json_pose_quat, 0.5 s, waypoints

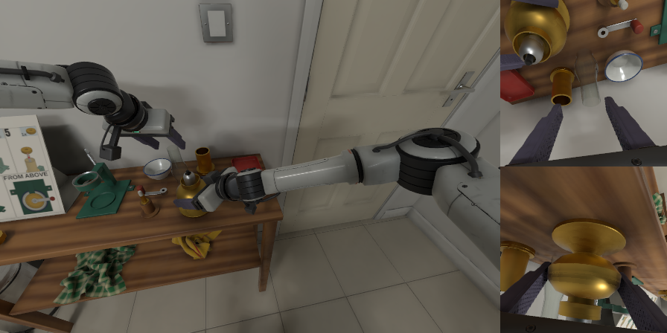R 552 152 59, 47 69 -55, -83 56 0, 103. L 621 205 189, 61 -4 -79, 7 100 0, 68. Camera 155 -5 486, 76 -5 -65, -6 -100 0
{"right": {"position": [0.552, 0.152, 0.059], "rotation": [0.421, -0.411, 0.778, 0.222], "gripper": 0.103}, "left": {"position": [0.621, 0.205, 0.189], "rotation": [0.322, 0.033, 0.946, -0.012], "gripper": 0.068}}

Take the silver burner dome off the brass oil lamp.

{"right": {"gripper": 0.092}, "left": {"position": [0.540, 0.158, 0.179], "rotation": [0.301, 0.079, 0.950, -0.026], "gripper": 0.052}}
